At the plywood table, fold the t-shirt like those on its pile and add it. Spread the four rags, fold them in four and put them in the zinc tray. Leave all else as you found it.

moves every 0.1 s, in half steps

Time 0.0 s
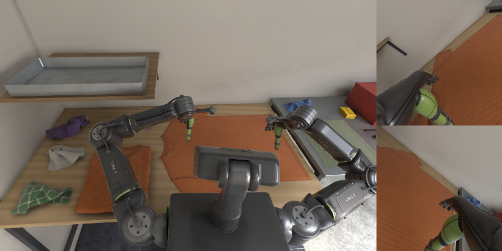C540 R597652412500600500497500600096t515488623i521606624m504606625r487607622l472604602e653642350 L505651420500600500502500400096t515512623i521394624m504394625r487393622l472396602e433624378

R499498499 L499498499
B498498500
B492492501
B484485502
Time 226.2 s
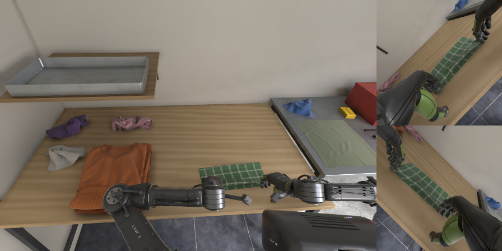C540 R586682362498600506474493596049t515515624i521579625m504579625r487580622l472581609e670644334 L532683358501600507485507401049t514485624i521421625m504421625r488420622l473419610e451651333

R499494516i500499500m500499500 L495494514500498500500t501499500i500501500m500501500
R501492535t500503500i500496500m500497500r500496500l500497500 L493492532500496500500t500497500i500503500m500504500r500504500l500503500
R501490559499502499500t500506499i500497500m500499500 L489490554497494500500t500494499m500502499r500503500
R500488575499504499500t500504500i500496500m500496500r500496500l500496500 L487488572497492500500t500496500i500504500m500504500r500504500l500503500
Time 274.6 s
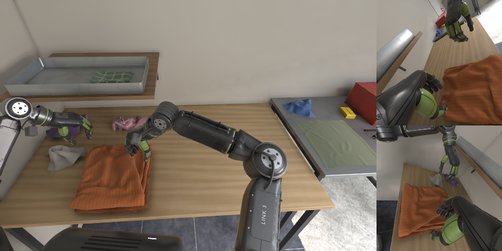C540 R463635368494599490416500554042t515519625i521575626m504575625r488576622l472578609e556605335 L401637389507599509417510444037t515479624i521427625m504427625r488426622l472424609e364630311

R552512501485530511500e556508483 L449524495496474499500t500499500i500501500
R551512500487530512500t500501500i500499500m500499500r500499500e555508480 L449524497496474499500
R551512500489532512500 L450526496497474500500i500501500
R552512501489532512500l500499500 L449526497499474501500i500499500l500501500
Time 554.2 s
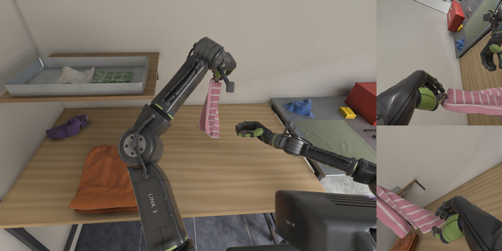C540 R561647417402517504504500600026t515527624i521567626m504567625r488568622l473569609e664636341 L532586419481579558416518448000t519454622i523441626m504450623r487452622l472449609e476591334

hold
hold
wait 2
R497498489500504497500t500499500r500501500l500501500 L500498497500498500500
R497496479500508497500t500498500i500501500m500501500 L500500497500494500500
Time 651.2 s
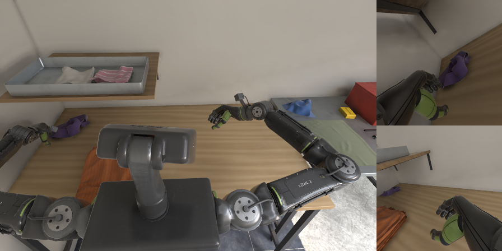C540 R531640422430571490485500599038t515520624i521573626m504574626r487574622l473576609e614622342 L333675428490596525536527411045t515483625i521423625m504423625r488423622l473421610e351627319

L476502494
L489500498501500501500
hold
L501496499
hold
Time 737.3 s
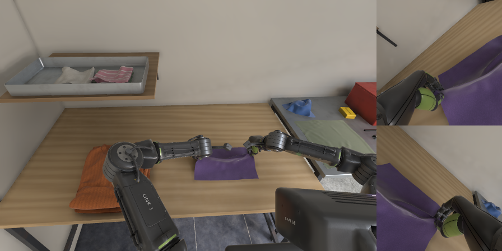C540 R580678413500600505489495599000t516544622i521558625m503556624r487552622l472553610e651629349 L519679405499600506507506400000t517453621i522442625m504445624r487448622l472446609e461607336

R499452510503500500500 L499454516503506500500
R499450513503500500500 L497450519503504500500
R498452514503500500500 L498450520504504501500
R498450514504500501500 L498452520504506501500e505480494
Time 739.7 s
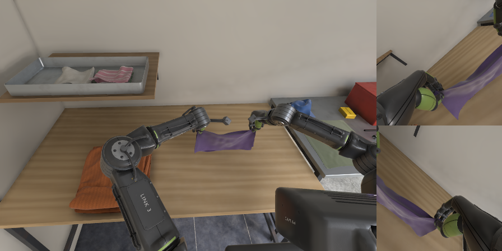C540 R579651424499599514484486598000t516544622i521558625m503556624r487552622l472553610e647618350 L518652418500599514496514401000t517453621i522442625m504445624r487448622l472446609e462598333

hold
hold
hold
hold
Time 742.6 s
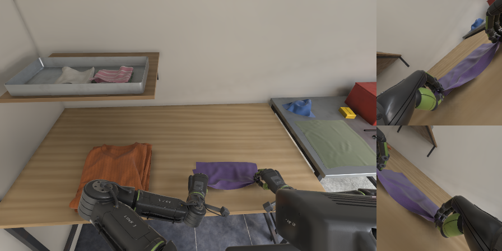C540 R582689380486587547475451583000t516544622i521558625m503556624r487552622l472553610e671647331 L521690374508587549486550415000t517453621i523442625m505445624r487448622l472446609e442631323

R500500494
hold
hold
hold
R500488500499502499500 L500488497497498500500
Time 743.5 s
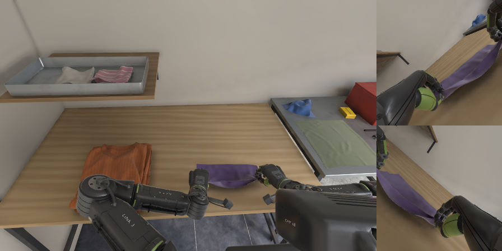C540 R582681379491592539477460589000t516544622i521558625m503556624r487552622l472553610e669642334 L521682374505591541488541410000t517453621i523442625m505445624r487448622l472446609e442626323

R498452493484504497500e491456516 L502452494482496502500e506446500
R500452492484504497500 L502452491483496501500e504446496
R500450492484506497500 L501450490486494501500
R500452492484506497500 L502450489486494501500
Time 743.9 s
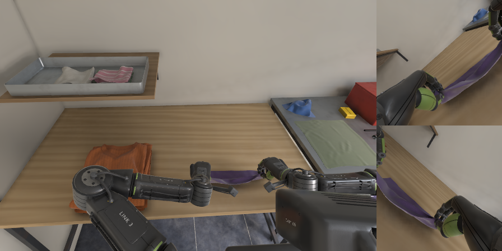C540 R582671377494596528480471594000t516544622i521558625m503556624r487552622l472553610e667633337 L521672372502595530491530405000t517453621i523442625m505444624r487448622l472446609e444616323

R501454490486506495500 L502452489485494502500
R501454487486506495500 L502452489485494502500
R499452489486504498500 L502454489484496499500
R499452489484504497500 L502454489484496499500e505460488
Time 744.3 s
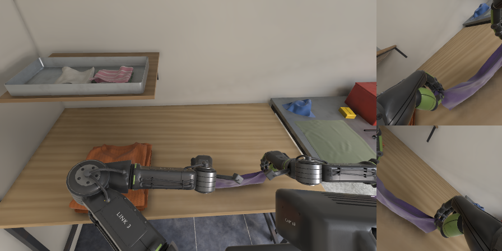C540 R582662375497598518483482597000t516544622i521558625m503556624r487552622l472553610e665626339 L521663369501598518495518402000t517453621i523442625m505444624r487448622l472446609e445608321

R501454487484506497500 L502454486483494501500
R501454487481506497500 L502452486482494502500
R501456487481506497500t503523489 L502454486482496500500
R499464489484504497500 L501464490484496499500
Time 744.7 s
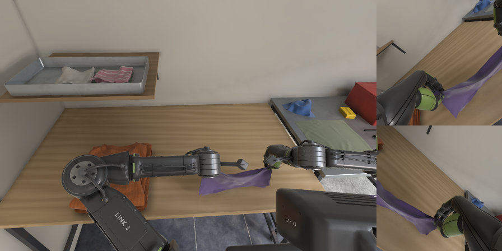C540 R582652372500600505487495599000t516544622i521558625m503556624r487552622l472553610e662619340 L522654366500600506498506400000t517453621i523442625m505444624r487448622l472446609e446600319

R500474492487502497500i499482493e493476502 L500474492486496501500
R500486494m501493497 L502484494
R500494497497500500500i498481493
Rt502523488m501493497r500499500l500499500
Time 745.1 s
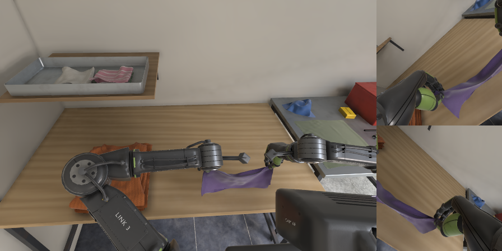C540 R582650371501600500487500599000t516544622i522558626m504555624r487552622l472553610e661615341 L522651365499600501500501400000t517453621i523442625m505444624r487448622l472446609e448598319

R501498499
Rt503524488i498481492
hold
hold
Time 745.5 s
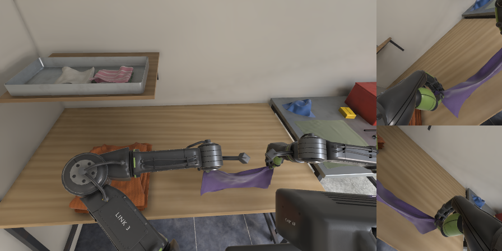C540 R582650371501600500487500599000t515544622i520558626m504554624r487551622l472552610e661615341 L522651365499600501500501400000t517453621i523442625m505444624r487448622l472446609e448598319

Ri500480492
hold
hold
Rm501493497r500499500
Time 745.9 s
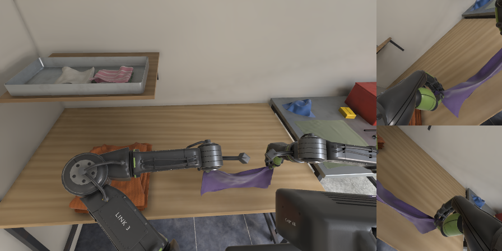C540 R582650371501600500487500599000t516544622i521558626m504555624r487551622l472552610e661615341 L522651365499600501500501400000t517453621i523442625m505444624r487448622l472446609e448598319

hold
hold
Rl500499500
Rt503525487
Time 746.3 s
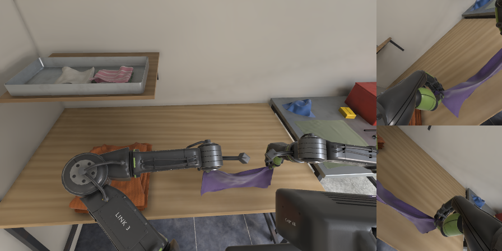C540 R582650371501600500487500599000t516544623i521558626m504554624r487550622l472552610e661615341 L522651365499600501500501400000t517453621i523442625m505444624r487448622l472446609e448598319

hold
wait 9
R499506501 L499508501497500500500
R499518507497500500500 L499518507496500499500
R500528518493500499500 L498528517493500499500
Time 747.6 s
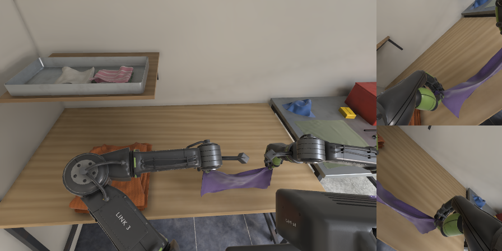C540 R582652372501600499487501599000t516544623i521558626m504554624r487550622l472552610e661617341 L522653366499600499500499400000t517453621i523442625m505444624r487448622l472446609e448599320

R499534528489502498500 L497534527490500499500
R498534538487502499500 L497534540489498501500t502479489
R497534546487502499500 L496534547486498501500e518510524
R499534550487502499500 L497532548486498501500
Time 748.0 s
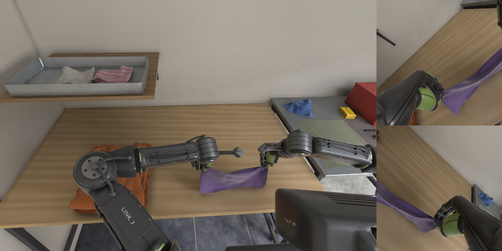C540 R582660380502599489489511599000t516544623i521558626m504554624r487550622l472552610e658621343 L521661374499599489500489401000t517453621i523442625m505444624r487448622l472446609e450603325

R497532548489502498500 L496530550489498501500
R498534547489502498500 L497534548490498499500
R497536546489502498500 L496536547489498498500
R498538547489502498500 L494536546487498499500
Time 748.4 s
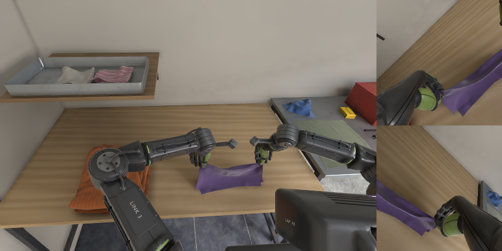C540 R581668390503598479490521597000t516544623i521558626m504554624r487550622l472552610e653625347 L521669384500598480502480402000t517453621i523442625m505444624r487448622l472446609e454607331

R498536544490502499500e473510516 L496536544489498501500
R500538543490502499500 L497538543489498501500
R498536541490502499500 L497538543490498499500
R498538538490502499500 L497536540490498499500
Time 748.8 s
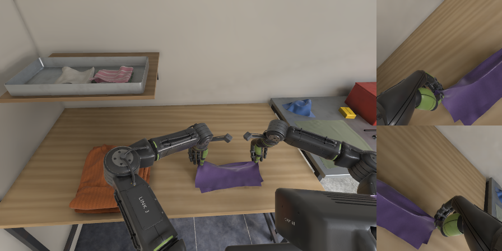C540 R581676400503596471492529595000t516544623i521558626m504554624r487550622l472552610e647628350 L520677394500596471503471404000t517453621i523442625m505444624r487448622l472446609e460612337

R499536537490502499500 L497536537492498500500
R499536537490502499500 L497536537492498500500
R498534536490502499500 L497534537490498499500e536524526
R498530533490502499500 L496528534490496499500e537522525
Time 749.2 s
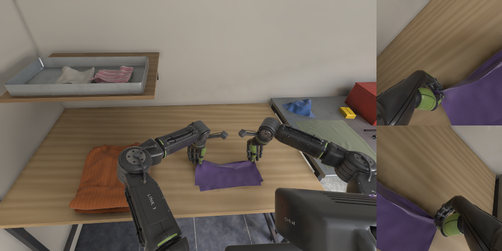C540 R580684408504593463493538592000t516544623i521558626m504554624r487550622l472552610e640632354 L519685402501593463504463407000t517453621i523442625m505444624r487448622l472446609e466618342

R498524530490502499500 L498524530492496500500e535520521
R499518523492504500500 L498518520492498500500
R499510516494502500500 L498510514494498500500
R502504507 L499502507
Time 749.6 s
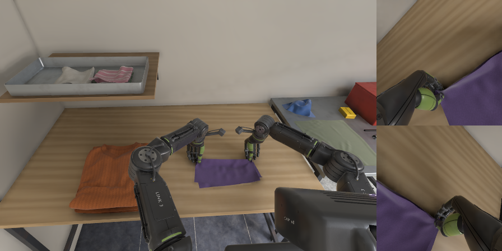C540 R580689413503590456495544590000t516544623i521558626m504554624r487550622l472552610e632634356 L519690407502590457506457410000t517453621i523442625m505444624r487448622l472446609e472621346

L500498500500500500500
hold
hold
hold
R500498500t503524488 L500498500t501482491i497516494
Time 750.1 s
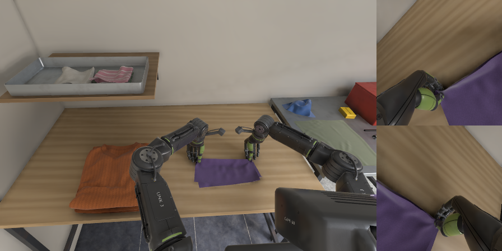C540 R580689414503590456495544590000t516544623i521558626m504554624r487550622l472552610e632634356 L519690408502590457506457410000t517453621i523442625m505444624r487448622l472446609e473622346

R500496500t502517492i499485494m500496498r500502500l500503500 L500498503t501486493i498514495m500503498
R499496501t500503499i500494498m500501500r500506500l500505500 L500496503t500491496i498511496m500502499r500498500l500498500
R500494503503500500500t499490501i500502499m500506501r501506499l500509500 Lt499505501i499503499m500497501r500493500l500494500
R500494503t499488502i500504499m500507501r500507499l500506500 L499494501503500500500t498513503i499498500m500495501r500492500l500493500
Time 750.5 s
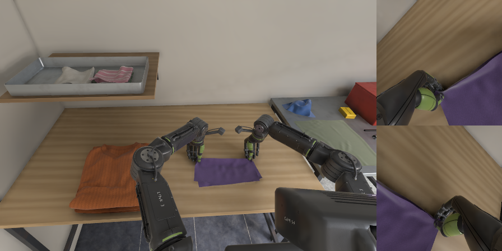C540 R580688415503590457495543590001t516542623i521558626m504557625r488554621l472557610e632634356 L519689409502590457506457410000t516454622i521441626m504444624r487445621l472443609e473622346

R501492501503500500500t499487502m500507501r500508500l500506500 L500492503t499516503i500496500m500493501r500492500l500492500
R500492500503500500500t500492501i500505500m500505500r500509501l500507500 L500492503503500500500t500515502i500493500m500493501r500493500l500493500
R500492503503500500500t500495500i500505500m500505500r500508501l500507500 L499492501504500501500t500507500l500495500
R500492503504500501500t500496500i500505500m500504500r500506500l500507500 L499490501504500501500t500505500i500495500m500496500r500495500l500495500
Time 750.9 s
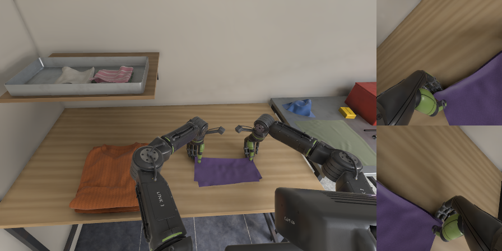C540 R580687415503591458495542591021t515529625i521564625m504565625r488565622l472566610e632634356 L519688410502591459506459409021t515471624i521436625m504435626r487436621l472434609e473621346

R501490501506500500500t500496500i500505500m500504500r500505500l500505500 L499490501504500501500t500504500i500495500m500496500r500495500l500495500
R501488501506500500500t500496500i500504500m500504500r500504500l500505500 L499490501506502500500t500505500i500495500m500495500r500495500l500495500
R501488501504498501500t500495500i500505500m500505500r500504500l500505500 L499488501506502500500t500505500i500496500m500495500r500495500l500495500
R503486500507498501500t500495500i500504500m500504500r500504500l500504500 L497486500506502500500t500504500i500496500m500496500r500496500l500495500
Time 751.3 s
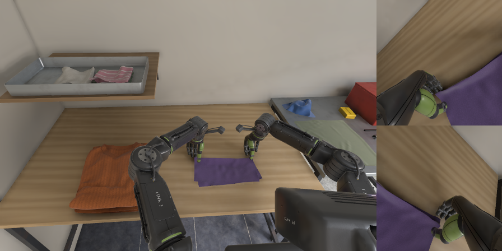C540 R580686416503592462494538592031t515524625i521570625m504570625r488571622l472573610e633633356 L518687411502593462505462408032t515476624i521430625m504430626r487429621l472428610e472620345

R504484501508496500500t500495500i500505500m500504500r500504500l500504500 L497484500508504500500t500505500i500495500m500495500r500495500l500495500
R507476498510494501500t500496500m500504500r500504500l500504500 L496476496513506501500t500504500r500496500l500496500
R508468494514494502500t500497500i500503500m500504500r500504500l500504500 L494466492516508501500t500504500i500496500m500496500r500496500l500496500
R512460487519492503500r500502500 L492458488517510499500t500503500
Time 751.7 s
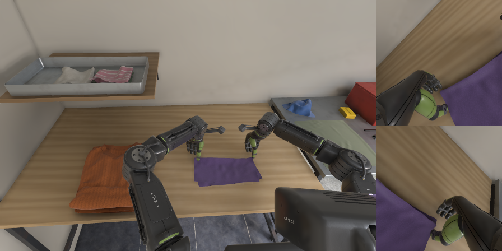C540 R581681417504595470491531595041t515519625i521575625m504575625r488576622l472578610e638631354 L517682411500596470501470404042t515481624i521425625m504425626r487424621l472422610e468617343

R513456482521490503500t500497500i500503500m500502500r500502500l500502500e547480483 L492454482518512500500i500498500m500498500r500498500e464474474
R513458477521488503500 L490458475521512500500e457474467
R511466470523484504500t500496500i500503500m500503500r500503500l500503500 L488470468524510500500e453482463
R506476460519478506500 L489486464525504499500
